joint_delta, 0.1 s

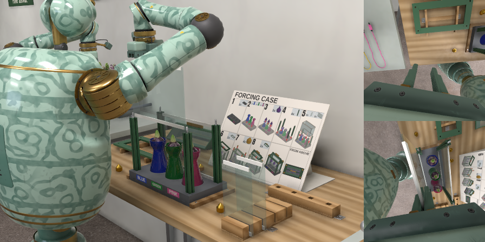R joints 125 18 -81 108 -103 121 -36, 358 -28 370, 0 0 -100, 100 -3 0, 3. L joints 137 77 -107 111 154 -134 64, 402 408 317, 0 0 -100, -34 -94 0, 34. Torso joints 291. Base. Camera -521 -1230 600, 62 74 -24, 76 -65 -5

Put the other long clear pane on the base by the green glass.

R496499497502498497502497 B500500500
